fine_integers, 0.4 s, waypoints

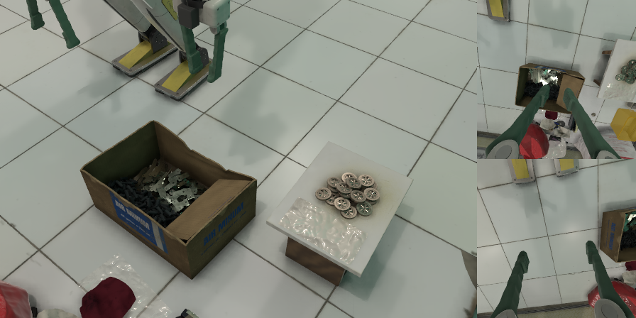R 355 10 316, 0 0 -100, 0 100 0, 124. L 306 454 376, 0 -1 -100, -1 100 -1, 31. Camera 833 939 900, -53 -40 -74, -60 80 0
35471,981,31644,9,31414,5,12400,30554,45444,37624,-182,31370,-160,3118

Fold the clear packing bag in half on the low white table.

35481,975,31642,6,31418,-5,12400,32569,61172,36760,-479,31403,-26,2975
